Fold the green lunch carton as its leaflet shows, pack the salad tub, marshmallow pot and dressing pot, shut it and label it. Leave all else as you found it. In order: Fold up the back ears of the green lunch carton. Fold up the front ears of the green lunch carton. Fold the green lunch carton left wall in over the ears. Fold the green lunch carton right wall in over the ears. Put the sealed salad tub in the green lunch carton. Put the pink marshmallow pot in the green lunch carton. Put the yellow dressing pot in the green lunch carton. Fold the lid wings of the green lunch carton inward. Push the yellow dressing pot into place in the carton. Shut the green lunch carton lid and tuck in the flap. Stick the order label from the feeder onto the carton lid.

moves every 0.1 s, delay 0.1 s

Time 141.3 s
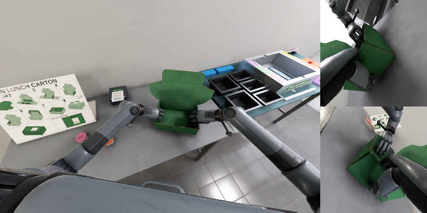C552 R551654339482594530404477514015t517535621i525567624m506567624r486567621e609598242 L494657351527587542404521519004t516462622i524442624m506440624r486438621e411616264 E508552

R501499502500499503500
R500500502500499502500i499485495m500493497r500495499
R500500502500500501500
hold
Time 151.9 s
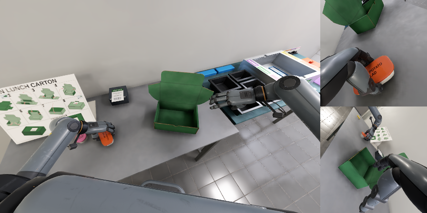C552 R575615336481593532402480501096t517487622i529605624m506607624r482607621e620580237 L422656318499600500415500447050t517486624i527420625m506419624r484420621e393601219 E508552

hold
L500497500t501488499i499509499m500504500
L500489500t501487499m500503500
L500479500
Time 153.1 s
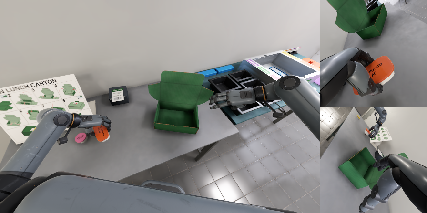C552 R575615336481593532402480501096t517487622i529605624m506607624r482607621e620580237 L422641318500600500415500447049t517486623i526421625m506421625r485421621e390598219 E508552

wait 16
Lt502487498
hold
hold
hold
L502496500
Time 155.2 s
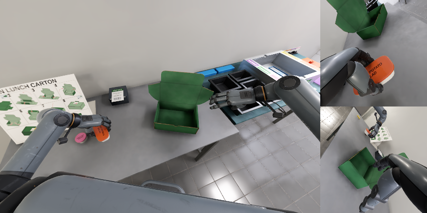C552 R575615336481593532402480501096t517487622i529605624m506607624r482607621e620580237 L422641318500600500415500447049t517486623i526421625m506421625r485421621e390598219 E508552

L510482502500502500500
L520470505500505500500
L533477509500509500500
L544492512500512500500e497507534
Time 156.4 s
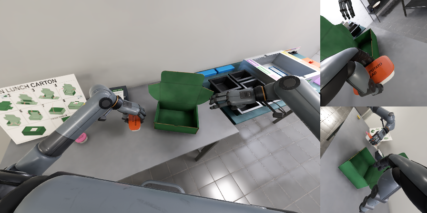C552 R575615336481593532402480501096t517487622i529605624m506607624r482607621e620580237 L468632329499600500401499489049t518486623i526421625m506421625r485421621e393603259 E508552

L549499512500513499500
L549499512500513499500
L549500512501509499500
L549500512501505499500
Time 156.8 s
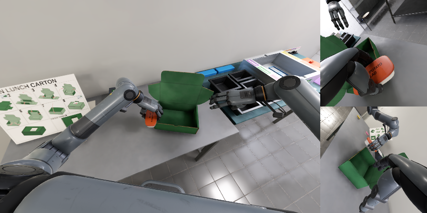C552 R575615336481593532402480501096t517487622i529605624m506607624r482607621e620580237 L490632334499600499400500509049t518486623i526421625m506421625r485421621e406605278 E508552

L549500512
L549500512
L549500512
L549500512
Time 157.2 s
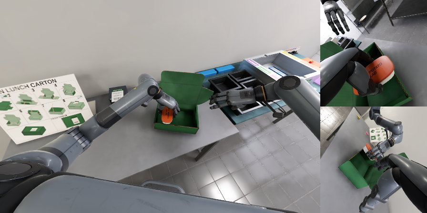C552 R575615336481593532402480501096t517487622i529605624m506607624r482607621e620580237 L512633339500600500401500514049t518486623i526421625m506421625r485421621e422605290 E508552

L548500512
L545503511
L529517507t500487499i500508499
L512533503
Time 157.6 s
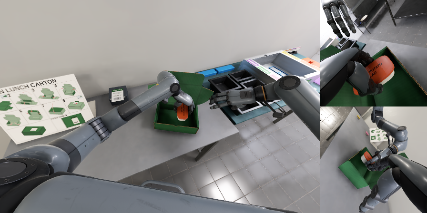C552 R575615336481593532402480501096t517487622i529605624m506607624r482607621e620580237 L533634344499600500401499514049t518486623i526421625m506421625r485421621e439602299 E508552

L501540501
L498538500
L498531499500500500500
L500522499
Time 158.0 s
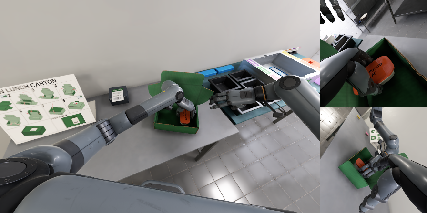C552 R575615336481593532402480501096t517487622i529605624m506607624r482607621e621580237 L536649345500600500401500513049t517486623i526421625m506421625r485421621e443605296 E508552

L500511500
hold
hold
hold
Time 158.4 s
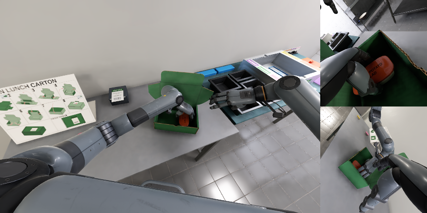C552 R575615337481593532402480501096t517487622i529605624m506607624r482607621e620580238 L536655346500600500401500514049t517486623i526421624m506421625r485421621e443606296 E508552

hold
L500500500
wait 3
Lt501490499i500506499m500503499
Lt500496500i500502500m500501500r500501500
Lt500501500i500499500m500499500r500499500
Lt500501500i500499500
Lt500502500i500498500m500498500r500498500
Lt500502500i500498500m500497500r500497500
Lt500505500i500495500m500495500r499494500
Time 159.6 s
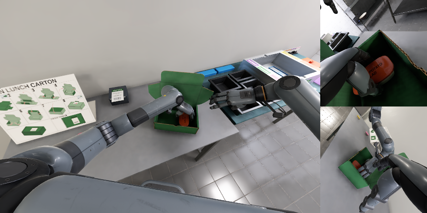C552 R575615336481593532402480501096t517487622i529605624m506607624r482607621e620580237 L536655345500600500401500514052t517488623i527419624m506419625r484420621e444606295 E508552

Lt500510500i501490500m500490500r499489500
Lt500512500i501488500m500488500r499487500
Lm500489500
Lm500492500
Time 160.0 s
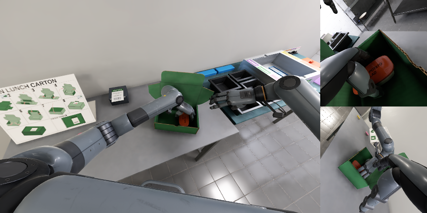C552 R575615336481593532402480501096t517487622i529605624m506607624r482607621e620580237 L536655345500600500401500514070t517497624i528410625m506410625r484410621e444606295 E508552

Lm500495499
Li500499500m500498500
Lm500501500
L500498500m500502500
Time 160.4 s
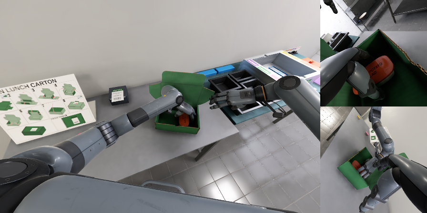C552 R575615336481593532402480501096t517487622i529605624m506607624r482607621e620580237 L536655345500600500401500514081t517502623i528406625m506403624r483405621e443606295 E508552

L500487500
L499473500
L499460500
L498454500
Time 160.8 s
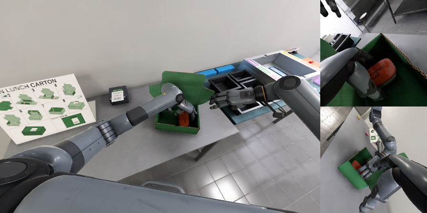C552 R575615336481593532402480501096t517487622i529605624m506607624r482607621e620580237 L536649345500600500401500514081t517502623i528405625m506404624r483405621e442605296 E508552

L486463497
L470478494
L457490492
L450497490
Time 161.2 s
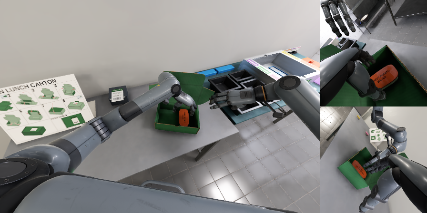C552 R575615336481593532402480501096t517487622i529605624m506607624r482607621e620580237 L529634344500600501401500513081t517502623i528405625m506404624r483405621e435603298 E508552

L448500489
L449500488
L449500489
L448500489
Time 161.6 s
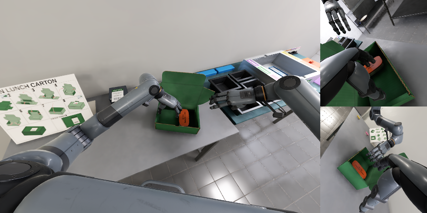C552 R575615336481593532402480501096t517487622i529605624m506607624r482607621e621580237 L508633339500600501401500513081t517502623i528405625m506404624r483405621e418605289 E508552

L448500489
L448500489
L448500489
L448499489e472492469
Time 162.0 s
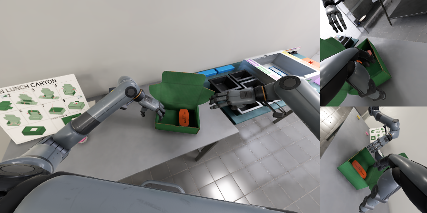C552 R575615336481593532402480501096t517487622i529605624m506607624r482607621e620580237 L485633335500600501401500513081t517502623i528405625m506404624r483405621e402603278 E508552

L448499489
L449500489500500500500
L449501489500498500500
L448500488499497500500
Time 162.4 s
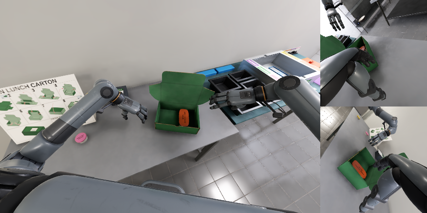C552 R575615336481593532402480501096t517487622i529605624m506607624r482607621e620580237 L462632330500600501401500513081t517502623i528405625m506404624r483405621e390599264 E508552

L448500489499496500500
L449500489500496501500
L449500489500496501500
L449500489499496500500
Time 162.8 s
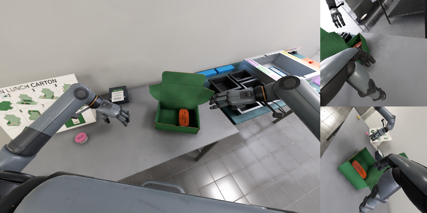C552 R575615336481593532402480501096t517487622i529605624m506607624r482607621e620580237 L440632325501600501400500508081t517502623i528405625m506404624r483405621e382593249 E508552

L449500489499496500500
L449500489499496501500
L450500489500496501500
L450500489500496501500
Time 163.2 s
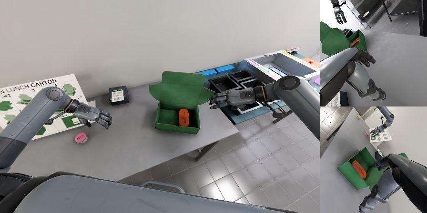C552 R575615336481593532402480501096t517487622i529605624m506607624r482607621e620580237 L417632321501600500400501501081t517502623i528405625m506404624r483405621e380589237 E508552

L450502489499496501500
L452505490499496500500
L460519492500497500500
L470534493500497501500
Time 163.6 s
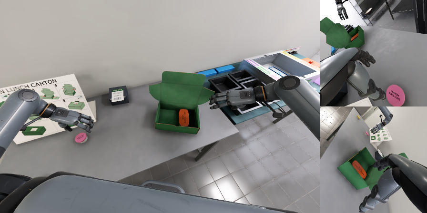C552 R575615336481593532402480501096t517487622i529605624m506607624r482607621e620580238 L395633316501600500400501495081t517502623i528405625m506404624r483405621e379587231 E508552

L484527496
L496510499
hold
L501499500
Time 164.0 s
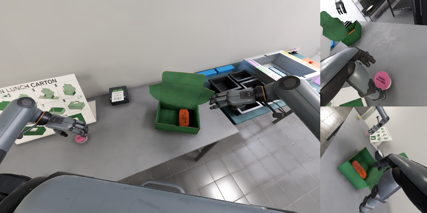C552 R575615336481593532402480501096t517487622i529605624m506607624r482607621e621580237 L387643314500600500400500493081t517502623i528405625m506404624r483405621e381589230 E508552

hold
hold
hold
hold
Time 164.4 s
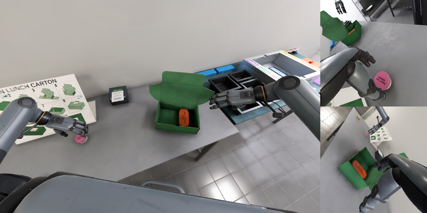C552 R575615336481593532402480501096t517487622i529605624m506607624r482607621e621580237 L387643314500600500400500493081t517502623i528405625m506404624r483405621e381589230 E508552

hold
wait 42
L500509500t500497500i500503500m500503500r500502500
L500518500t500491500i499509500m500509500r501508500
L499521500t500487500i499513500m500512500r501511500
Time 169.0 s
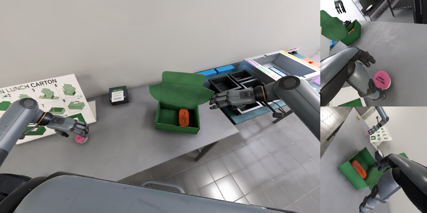C552 R575615336481593532402480501096t517487622i529605624m506607624r482607621e620580238 L387646315500600500400500493078t517501623i528407625m506406624r483406621e381589231 E508552

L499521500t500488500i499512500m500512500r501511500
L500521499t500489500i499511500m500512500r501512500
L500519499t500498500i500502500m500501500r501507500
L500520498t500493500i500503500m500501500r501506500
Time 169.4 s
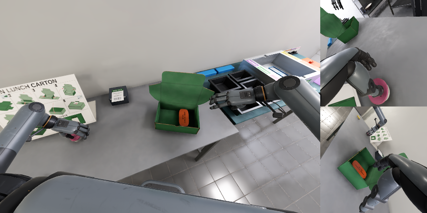C552 R575615337481593532402480501096t517487622i529605624m506607624r482607621e620580238 L386652316498600501400498493053t517490623i526421625m506421624r484420621e381592233 E508552

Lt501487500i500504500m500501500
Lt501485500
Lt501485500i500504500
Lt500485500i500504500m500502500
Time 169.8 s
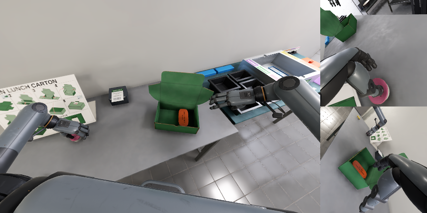C552 R574616337481593532402480501096t517487622i529605624m506607624r482607621e619580238 L386653316495600501400495493050t517490623i526425625m506422624r485424621e381591233 E508552

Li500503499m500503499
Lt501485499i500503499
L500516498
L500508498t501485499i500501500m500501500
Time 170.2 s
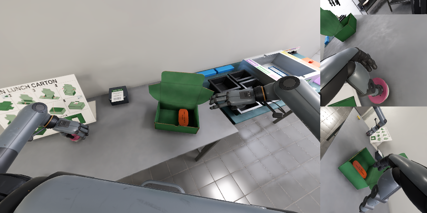C552 R574615337481593532402480501096t517487622i529605624m506607624r482607621e619580239 L385653316494600501400494493045t516488623i526429624m506424624r485424621e381591233 E508552

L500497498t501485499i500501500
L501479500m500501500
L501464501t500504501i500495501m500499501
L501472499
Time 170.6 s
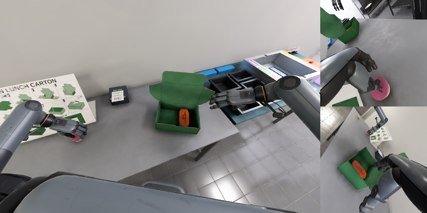C552 R575615336481593532402480501096t517487622i529605624m506607624r482607621e621580237 L387646315499600500400499493030t517474622i526430624m506425624r485424621e382590230 E508552

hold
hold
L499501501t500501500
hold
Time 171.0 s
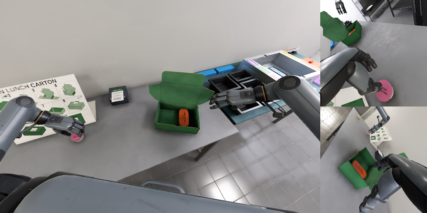C552 R575615336481593532402480501096t517487622i529605624m506607624r482607621e620580237 L387642314500600500400500493041t517482623i526425625m506424625r485424621e380589230 E508552

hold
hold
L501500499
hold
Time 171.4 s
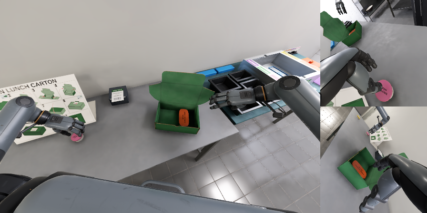C552 R575615337481593532402480501096t517487622i529605624m506607624r482607621e620580238 L387642315500600500400500493041t517482623i526425625m506424625r485424621e380589231 E508552

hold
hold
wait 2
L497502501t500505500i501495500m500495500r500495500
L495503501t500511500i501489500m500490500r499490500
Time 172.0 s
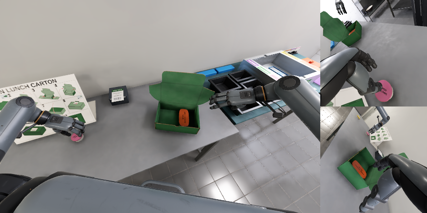C552 R575615336481593532402480501096t517487622i529605624m506607624r482607621e620580237 L387642314500600500400500493041t517482623i526425625m506424625r485424621e380589230 E508552

L495504501t500516500i501484500m500485500r499486500
L495504501t500516500i502484500m500484500r499484500
L495504502
L495504502t500506500
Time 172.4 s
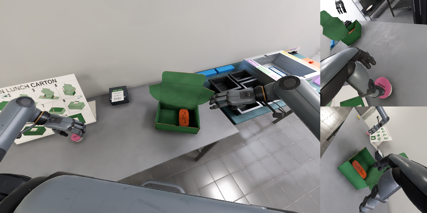C552 R575615336481593532402480501096t517487622i529605624m506607624r482607621e620580237 L385644315500600500400500493071t517497624i528409625m506410625r484410622e380589231 E508552

L495504502
L495504501
L495504501
L495505501
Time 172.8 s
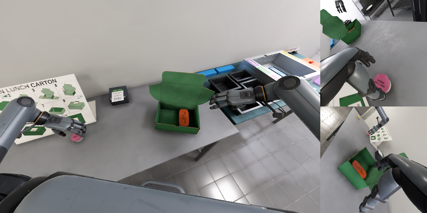C552 R575615336481593532402480501096t517487622i529605624m506607624r482607621e620580237 L383645316500600500400500493082t516503624i528404625m506404625r483404621e380589233 E508552

L495504502
L495504502
hold
hold
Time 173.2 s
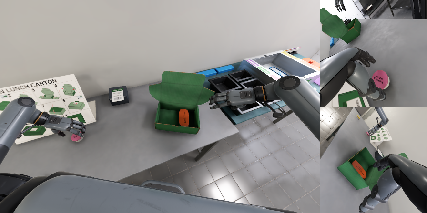C552 R575615336481593532402480501096t517487622i529605624m506607624r482607621e620580237 L380647316500600500400500493082t517503624i528404625m506404625r483404621e380589235 E508552

hold
L500509499t500497500i500502500m500503500r500502500
L499519499t500492500i499508500m500508500r501507500
L499522500t500488500i499511500m500512500r501511500
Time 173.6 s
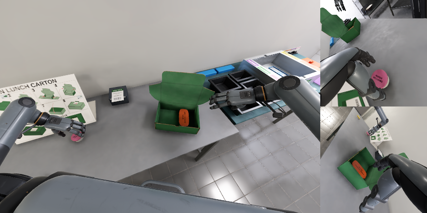C552 R575615336481593532402480501096t517487622i529605624m506607624r482607621e620580238 L380649316500600500400500493081t517502624i528405625m506404625r483404621e381590235 E508552

L499520500t500489500i499511500m500512500r501511500
L500512499t500489500i499511500m500512500r501511500
Lt500490500i499511500m500512500r501511500
Lt500490500i499510500m500505500r501511500
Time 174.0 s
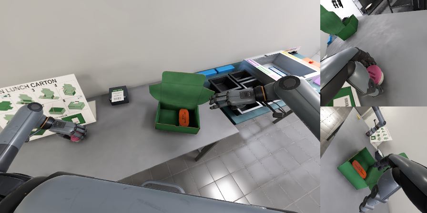C552 R575615336481593532402480501096t517487622i529605624m506607624r482607621e621580237 L380657316500600500400500493055t517490624i527418625m506418625r484417621e382592236 E508552

L500500500t500503500i499505500m500500499r500505500
Lt500500499i500501499m500502499r500505500
Lt501495499i500502499m500504499
Lt501488499i500503499
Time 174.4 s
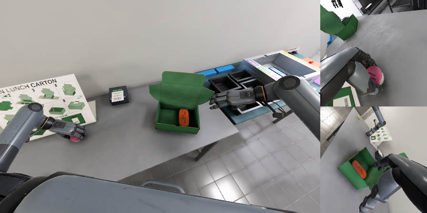C552 R575615336481593532402480501096t517487622i529605624m506607624r482607621e620580237 L380657316500600500400500493049t516489624i526425625m506421624r485426621e382592236 E508552

Li500504500
Lt501489499i500506499m500505499r500502500
Lm500506499
hold
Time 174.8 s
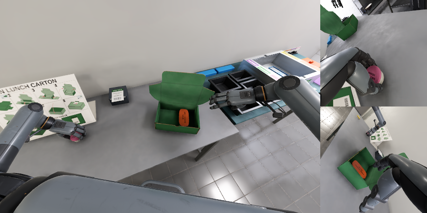C552 R575615336481593532402480501096t517487622i529605624m506607624r482607621e620580237 L380657316500600500400500493046t517485623i526425625m506422625r485429621e382592236 E508552

L500499500t500490499
L500494500
L500490500
L500492500
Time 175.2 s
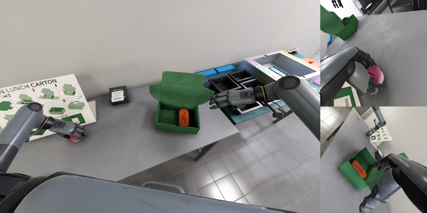C552 R575615336481593532402480501096t517487622i529605624m506607624r482607621e620580237 L380656316500600500400500493045t517486623i526426624m506422625r485430621e382592236 E508552

hold
Li500505500r500502499
hold
hold
